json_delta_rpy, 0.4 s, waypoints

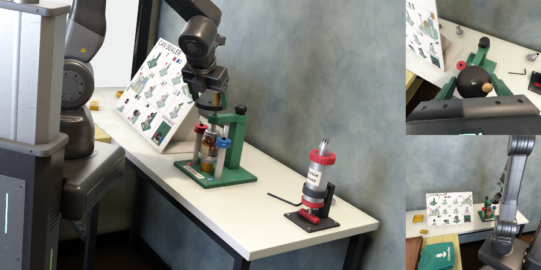R 259 -316 235, 57 -15 -81, -25 -97 0, 79. Base. Camera -1194 -546 642, 93 15 -33, 21 -97 14

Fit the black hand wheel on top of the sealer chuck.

{"arm": {"position": {"x": 42.9, "y": -11.1, "z": -4.9}, "rotation": {"roll": 0.0, "pitch": 0.0, "yaw": 0.5}, "grip": 0.62}, "base": {"forward": -0.1, "left": -0.1, "turn_left": 0.0}}
